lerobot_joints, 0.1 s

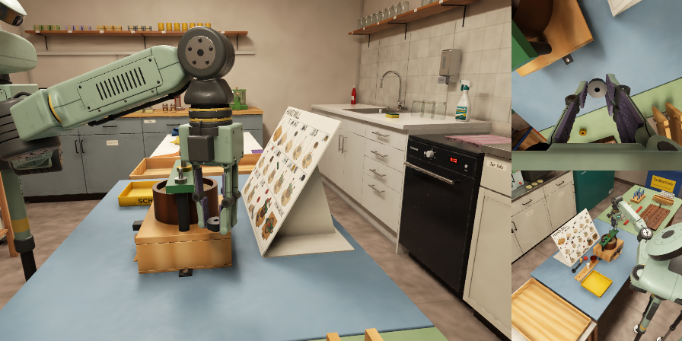R joints 81 105 -79 55 -84 107 -80, 618 -504 130, 1 0 -100, 83 -55 0, 30. Torso joints 596. Base. Camera 545 -1021 337, 25 94 -25, 96 -26 -1
{"j1.pos": 80.6, "j2.pos": 104.8, "j3.pos": -78.6, "j4.pos": 54.7, "j5.pos": -83.8, "j6.pos": 107.4, "j7.pos": -79.7, "grip.pos": 25, "t1.pos": 596.3, "forward.pos": 0.0, "left.pos": 0.0, "turn_left.pos": 0.0}

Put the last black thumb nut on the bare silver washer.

{"j1.pos": 81.3, "j2.pos": 107.0, "j3.pos": -79.1, "j4.pos": 55.6, "j5.pos": -81.3, "j6.pos": 108.2, "j7.pos": -93.9, "grip.pos": 20, "t1.pos": 597.1, "forward.pos": 0.0, "left.pos": 0.0, "turn_left.pos": 0.0}
